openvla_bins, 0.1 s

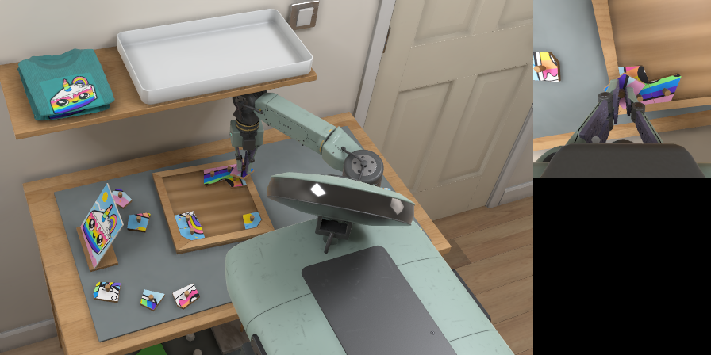R -64 -36 1983, -9 70 71, -98 7 -19, 9. Base. Camera 1463, 9 -70 -71

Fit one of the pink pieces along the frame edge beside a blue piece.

107 129 125 125 151 152 13 128 128 128
